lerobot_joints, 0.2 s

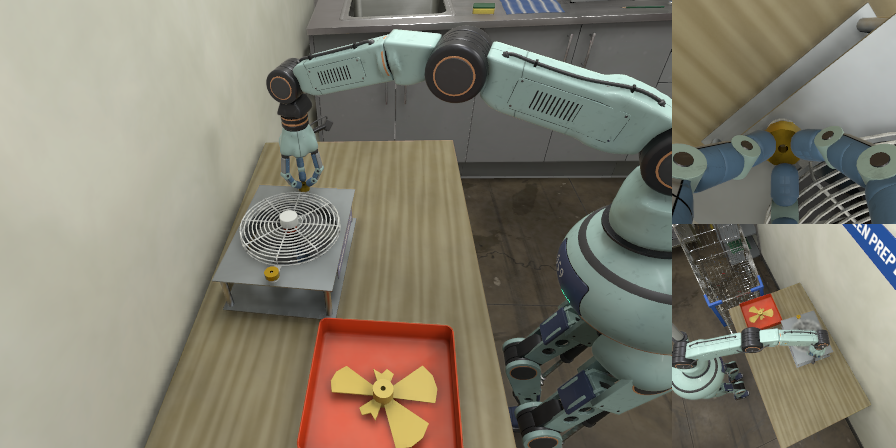R joints 18 63 39 2 73 -124, 654 -214 937, 0 0 -100, -27 96 0, 13, tips 0 -15 146, 13 6 146, -13 8 146. Torso joints 303. Base. Camera 449 660 1563, 11 -75 -65, -99 -9 -7
{"j1.pos": 17.9, "j2.pos": 62.8, "j3.pos": 38.9, "j4.pos": 1.9, "j5.pos": 72.7, "j6.pos": -123.9, "grip.pos": 9, "thumb_x.pos": 0.0, "thumb_y.pos": -14.8, "thumb_z.pos": 146.5, "index_x.pos": 13.0, "index_y.pos": 6.4, "index_z.pos": 146.2, "middle_x.pos": -12.7, "middle_y.pos": 8.0, "middle_z.pos": 146.2, "t1.pos": 303.4, "forward.pos": 0.0, "left.pos": 0.0, "turn_left.pos": 0.0}

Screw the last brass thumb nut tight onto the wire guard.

{"j1.pos": 17.9, "j2.pos": 63.3, "j3.pos": 38.4, "j4.pos": 1.8, "j5.pos": 72.6, "j6.pos": -95.3, "grip.pos": 10, "thumb_x.pos": 0.0, "thumb_y.pos": -15.1, "thumb_z.pos": 146.7, "index_x.pos": 12.4, "index_y.pos": 7.7, "index_z.pos": 146.1, "middle_x.pos": -13.1, "middle_y.pos": 8.0, "middle_z.pos": 146.9, "t1.pos": 303.2, "forward.pos": 0.1, "left.pos": 0.0, "turn_left.pos": 0.0}
